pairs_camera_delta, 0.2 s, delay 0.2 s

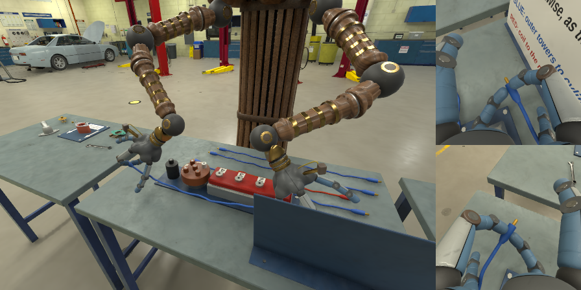R -372 80 822, -75 54 38, 47 3 88, 10, tips 0 -15 162, 116 0 177, 0 15 161, -116 0 177. L 292 215 586, 55 83 -3, -18 8 -98, 10, tips 0 15 162, 116 0 177, -1 -15 162, -115 0 177. Base. Camera 592, -2 -86 -51

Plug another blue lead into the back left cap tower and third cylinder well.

R: position x=+33 y=+6 z=-12 rotation rx=+0.0 ry=+0.0 rz=+0.1 grip=-10 thumb thumb_x=+0 thumb_y=+13 thumb_z=-10 index index_x=+0 index_y=+0 index_z=+0 middle middle_x=+1 middle_y=-19 middle_z=-15 ring ring_x=+0 ring_y=+0 ring_z=+0 | L: position x=+27 y=+32 z=+11 rotation rx=+12.5 ry=-6.2 rz=+10.3 grip=-10 thumb thumb_x=+0 thumb_y=-4 thumb_z=-2 index index_x=+1 index_y=+0 index_z=-1 middle middle_x=+0 middle_y=+7 middle_z=-5 ring ring_x=-1 ring_y=+0 ring_z=+0 | base forward=+0 left=+0 turn_left=+0.0
